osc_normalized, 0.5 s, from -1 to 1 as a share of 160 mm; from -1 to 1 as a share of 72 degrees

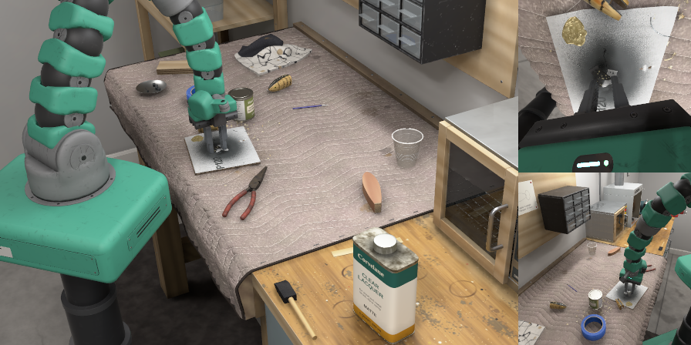R 428 -136 18, 0 -1 -100, 72 -69 1, 24. Camera -1072 -898 980, 78 34 -53, 36 -93 -7

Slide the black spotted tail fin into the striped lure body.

[-0.002, 0.005, 0.000, 0.005, -0.004, -0.001, 0.69]
